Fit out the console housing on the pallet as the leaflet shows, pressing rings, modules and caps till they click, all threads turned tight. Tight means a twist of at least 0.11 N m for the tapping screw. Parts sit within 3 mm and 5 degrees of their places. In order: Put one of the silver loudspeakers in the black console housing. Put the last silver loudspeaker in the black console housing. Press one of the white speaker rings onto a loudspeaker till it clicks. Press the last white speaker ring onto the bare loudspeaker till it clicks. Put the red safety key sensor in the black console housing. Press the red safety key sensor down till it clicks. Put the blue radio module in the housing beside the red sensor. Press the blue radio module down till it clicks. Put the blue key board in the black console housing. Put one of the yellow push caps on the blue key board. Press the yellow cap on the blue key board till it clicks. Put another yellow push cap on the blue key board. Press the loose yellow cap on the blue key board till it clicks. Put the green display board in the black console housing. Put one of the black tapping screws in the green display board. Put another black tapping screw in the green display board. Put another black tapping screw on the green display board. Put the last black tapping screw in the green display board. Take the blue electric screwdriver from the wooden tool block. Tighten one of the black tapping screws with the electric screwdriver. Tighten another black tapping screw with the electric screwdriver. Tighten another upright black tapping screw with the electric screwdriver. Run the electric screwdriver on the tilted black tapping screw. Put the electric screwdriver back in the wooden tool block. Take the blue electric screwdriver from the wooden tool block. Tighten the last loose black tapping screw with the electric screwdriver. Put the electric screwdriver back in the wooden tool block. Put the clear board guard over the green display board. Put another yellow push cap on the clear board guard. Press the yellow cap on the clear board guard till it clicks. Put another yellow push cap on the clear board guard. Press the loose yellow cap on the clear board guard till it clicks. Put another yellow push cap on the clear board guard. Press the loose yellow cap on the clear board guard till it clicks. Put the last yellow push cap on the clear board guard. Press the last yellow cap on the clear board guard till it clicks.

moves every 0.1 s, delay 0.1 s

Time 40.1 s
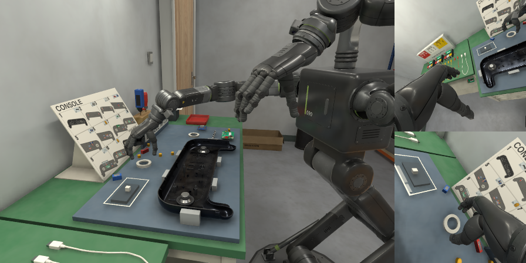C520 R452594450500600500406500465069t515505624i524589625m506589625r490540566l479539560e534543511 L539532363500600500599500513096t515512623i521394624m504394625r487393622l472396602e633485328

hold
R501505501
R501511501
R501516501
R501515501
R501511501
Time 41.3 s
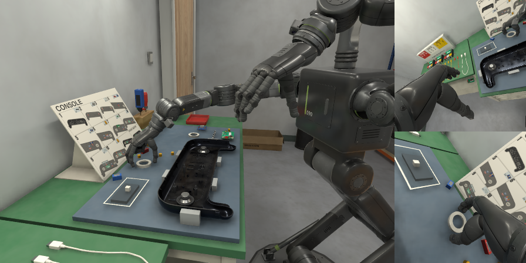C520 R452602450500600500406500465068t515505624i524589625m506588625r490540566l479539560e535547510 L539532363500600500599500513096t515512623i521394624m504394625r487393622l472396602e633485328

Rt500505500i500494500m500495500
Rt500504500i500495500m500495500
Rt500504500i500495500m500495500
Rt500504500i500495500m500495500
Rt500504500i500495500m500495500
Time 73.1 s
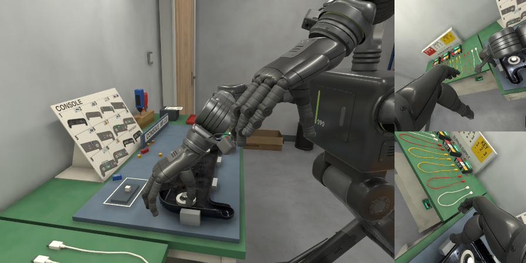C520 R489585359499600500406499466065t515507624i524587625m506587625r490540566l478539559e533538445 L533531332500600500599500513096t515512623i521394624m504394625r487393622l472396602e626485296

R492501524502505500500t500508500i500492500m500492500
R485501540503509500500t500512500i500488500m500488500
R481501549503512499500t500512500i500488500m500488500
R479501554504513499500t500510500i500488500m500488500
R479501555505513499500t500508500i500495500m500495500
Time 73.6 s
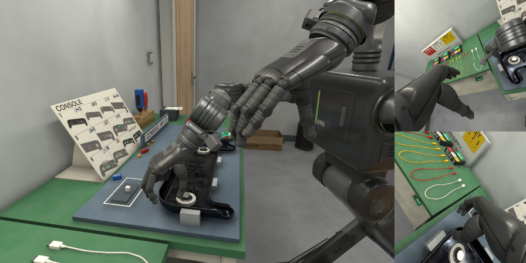C520 R484586373500600504403501477042t515518624i524575625m506575625r490540566l479539559e530538454 L533531331500600500599500513096t515512623i521394624m504394625r487393622l472396602e626485296

R479501555505513499500t500502500i500496500m500496500
R479501554505513499500t500503500i500498500e497501526
R479501555505513499500t500503499i500497499m500497499
R479502554505513499500t501513497i499493498m500493498r500501498l500501498
R479501555505513499500t500502500i500499500m500499500r500501500l501500500
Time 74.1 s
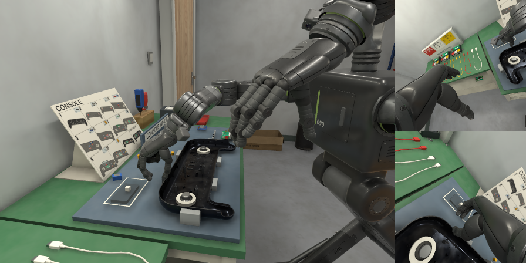C520 R472587403504599513400504502025t515526624i524566625m506567625r490540566l478539559e528537471 L533532331500600500599500513096t515512623i521394624m504394625r487393622l472396602e626485296

R479501554505513499500t501509498i500496499m500496499r500500498l501500499
R479501555505513500500t499494501i501504501m500503501r500500501l500500501
R478501555505513500500l500500501
R478502555505513499500r500500501
R479502554505512499500
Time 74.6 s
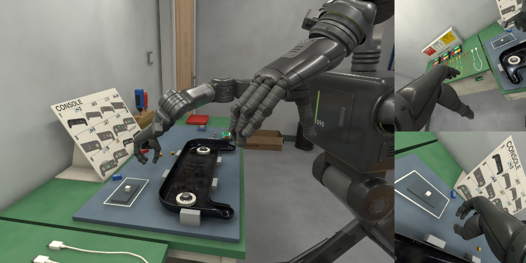C520 R462588428508598519403504522022t515529623i524566625m506566625r490540566l479539559e528536479 L533532331500600500599500513096t515512623i521394624m504394625r487393622l472396602e626485296

R479502555505512499500
R479501554505513500500
R479501555505513500500
R479502554505513500500
R479502554505513499500
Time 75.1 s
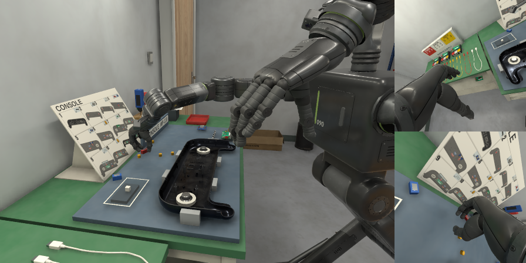C520 R451590455515596524410503544026t515526624i524567625m506567625r490540566l479539560e528536482 L533532331500600500599500513096t515512623i521394624m504394625r487393622l472396602e626485296

R481504550505512499500
R488509538503508500500
R497514523502504501500
R501511511
hold
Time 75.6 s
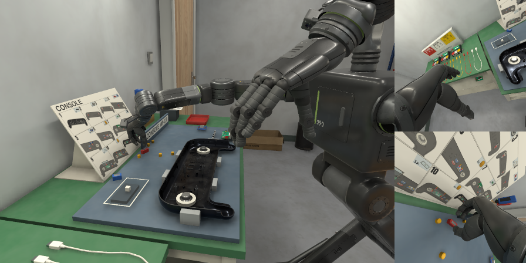C520 R444594476520594528419500558026t515526624i524567625m506567625r490540566l479539560e528539478 L533532331500600500599500513096t515512623i521394624m504394625r487393622l472396602e626485296

hold
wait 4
R501499500
hold
R501499500
hold
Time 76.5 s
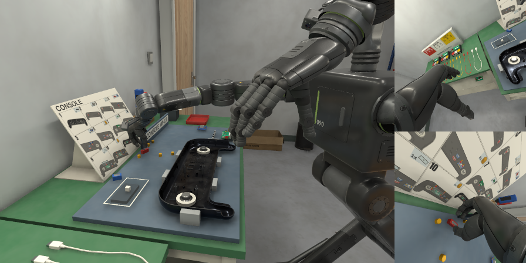C520 R444595476520594528419500558026t515526624i524567625m506567625r490540566l479539560e528539478 L533532331500600500599500513096t515512623i521394624m504394625r487393622l472396602e626485296

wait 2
R502505502
R504510504
R505514506
R504513506
R504510504
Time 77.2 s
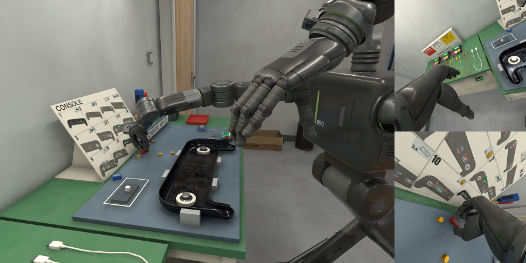C520 R445599478520594528419500558026t515526624i524567625m506567625r490540566l479539560e528541480 L533532331500600500599500513096t515512623i521394624m504394625r487393622l472396602e626485296

R503506503
R502502502
hold
Rt500502500i500498500m500498500
Rt500504500i500496500m500496500
Rm500496500
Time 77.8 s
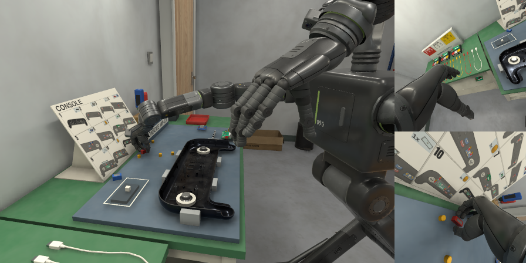C520 R446602478520594528419500558026t515526624i524567625m506566625r490540566l479539560e529543482 L533532331500600500599500513096t515512623i521394624m504394625r487393622l472396602e626485296

Rt500503500i500495500m500495500
Rt500503500i500495500m500496500
Ri499494500m500495500
R501501501500499499500t500503500i499494499m500495500
Ri500493499m500495500
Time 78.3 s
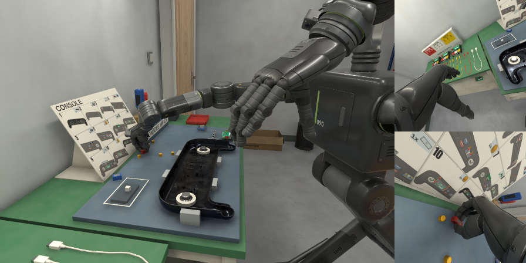C520 R446601479519594528419499558014t515531624i524563626m506559625r490540566l479539560e529542482 L533532331500600500599500513096t515512623i521394624m504394625r487393622l472396602e626485296

Rt500498501i500494500m500501500
Rt501500500i500499500m500499499
R502501500t501510497i499497498m500495497r500500499l500500499
Rt502521493i498493496m500490496r500500497l500500497
Rt503526490i498489495m499488494l501500497
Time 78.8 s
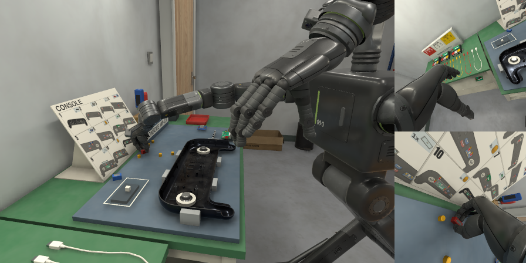C520 R446602479520594528418500558010t515532624i524558625m506557625r490540565l479539559e529543482 L533532331500600500599500513096t515512623i521394624m504394625r487393622l472396602e626485296

Rt502524491r500500497
Rm499488494r500500497l501501498
Rl501501498
Rr500500497l500500498
Rl500500498
R500494499r500501497l500500498
R498485496
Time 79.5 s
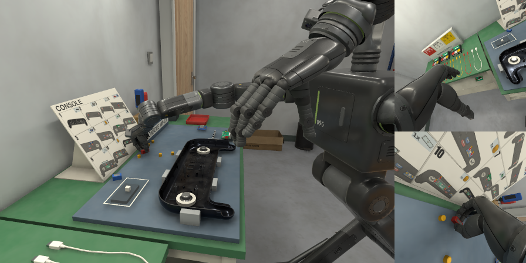C520 R446602479520594528418500558008t515534624i523558625m506556625r490540560l479540554e529543482 L533532331500600500599500513096t515512623i521394624m504394625r487393622l472396602e626485296

R501471492r500501498l500501498
R509461489500498500500
R520462486500496500500e503483526
R533474482500493500500r499501499l500501499
R543487478500491500500
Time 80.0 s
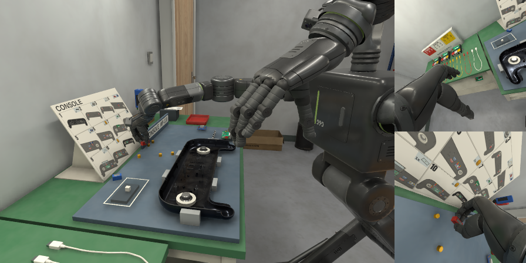C520 R449589474519594529417500555008t515534624i524558625m506557625r490541557l478541552e529536486 L533532331500600500599500513096t515512623i521394624m504394625r487393622l472396602e626485296

R549495474500490500500
R552498472500490499500
R554500471499490499500
R554500471499489499500
R555500470500489499500
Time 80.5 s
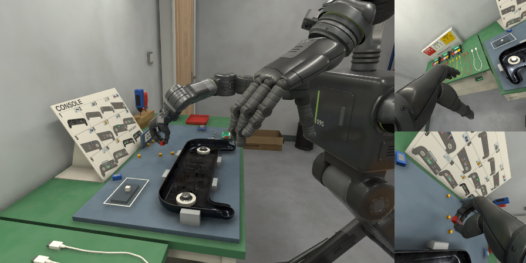C520 R474585460513594532408499539008t515534624i524558625m506556625r490542556l478542551e534534503 L533532331500600500599500513096t515512623i521394624m504394625r487393622l472396602e626485296

R555500470500489499500e501487502
R554500470500490499500e499475495
R552504471500490499500e497473488
R545517475500491499500e496489487
R536528481500493498500
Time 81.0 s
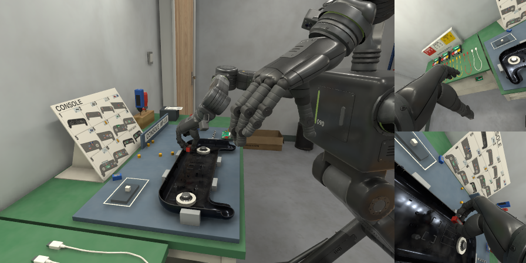C520 R498585446507594534403499523008t515534624i524558625m506556625r490542556l478542551e533527501 L533531332500600500599500513096t515512623i521394624m504394625r487393622l472396602e626485296

R521531489499496499500
R509526496
R502514500
R500504501500500499500
hold
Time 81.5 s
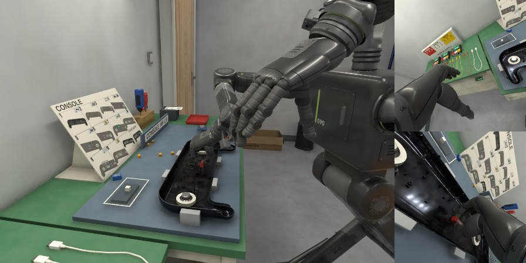C520 R508598441505594534401500516008t515534624i524558625m506556625r490542556l478542551e532531497 L533532331500600500599500513096t515512623i521394624m504394625r487393622l472396602e626485296

R501499501
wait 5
R500499501
hold
Rt501523491m500488495r500501499
R500500501
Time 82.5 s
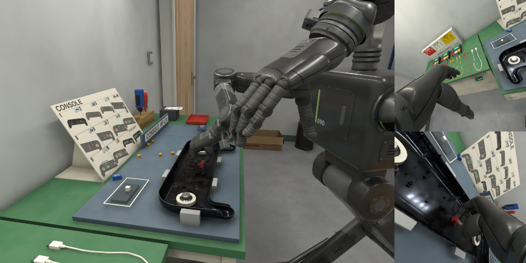C520 R508598441506594534401501516008t515534624i524558625m506557625r490542556l478542551e532531497 L533531331500600500599500513096t515512623i521394624m504394625r487393622l472396602e626485296

hold
hold
R501500501499499505500
R502501501499498510500
R503501502499498512500e499496498
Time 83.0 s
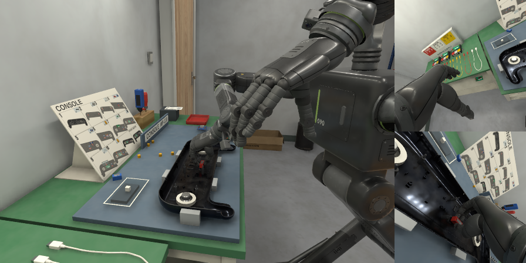C520 R507598441502594533401497515008t515534624i524557624m507557625r490543556l478542551e532531497 L533532331500600500599500513096t515512623i521394624m504394625r487393622l472396602e626485296

R503501501499498511500e498490495
R502501501
R501501501500499503500
R500502501
R500503501
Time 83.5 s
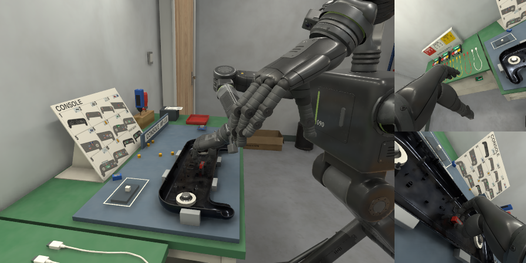C520 R508599441489594533402484513008t515534624i524557624m507557625r490543556l478542551e531529496 L533531331500600500599500513096t515512623i521394624m504394625r487393622l472396602e626485296

R501501502i498491497m498487493
R502501502
R503500503
R502500503500500499500
R500500502501500495500
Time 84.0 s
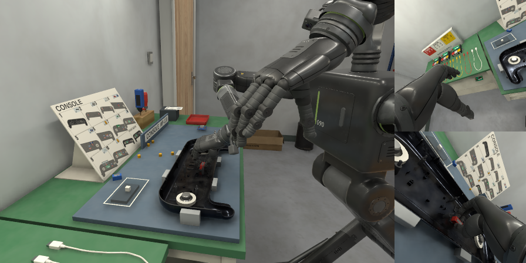C520 R508600441489594533402484513008t515534624i523558625m506557625r490543556l478542551e531529496 L533532331500600500599500513096t515512623i521394624m504394625r487393622l472396602e626485296

R498500501502500491500
R497501501503500488500
R497501501503500488500
R498500501
R499499501501500497500
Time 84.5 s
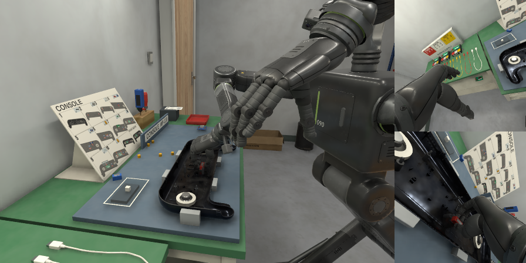C520 R507600441504593536401500512008t515534624i523558625m506556625r490543556l478542551e531529496 L533532331500600500599500513096t515512623i521394624m504394625r487393622l472396602e626485296

hold
R500499501
hold
hold
R500500500
R500501500t501516495i499494498m499491496
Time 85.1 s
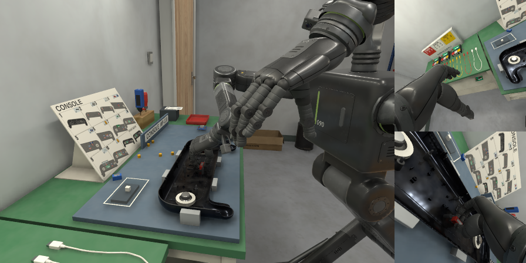C520 R507600441505593537401501512008t515534624i523558625m506556625r490543556l478542551e531528495 L533532331500600500599500513096t515512623i521394624m504394625r487393622l472396602e626485296

Rt500506499i500498500m500497499
Rt500499500i500501500m500501500
Ri500501500
Rt500499500i500502500m500502500
R501500501t500498500i500503500m500502500
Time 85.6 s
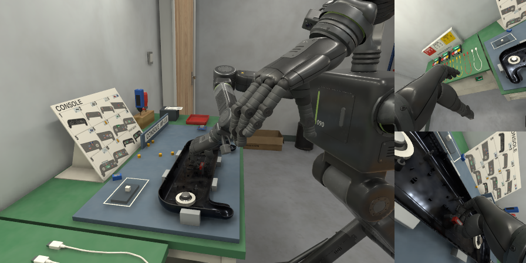C520 R507601441505593537401501512013t515531624i523559625m506558625r490543556l478542551e531529495 L533531331500600500599500513096t515512623i521394624m504394625r487393622l472396602e626485296

Rt500496500i500505500m500506500r500499501l500499501
Ri500505500m500506500r500499502
Rt501499500r500500505l501498505
Rr500499504l501499504
R500498501i501501500r500499507
R500494501i501501500l501499503
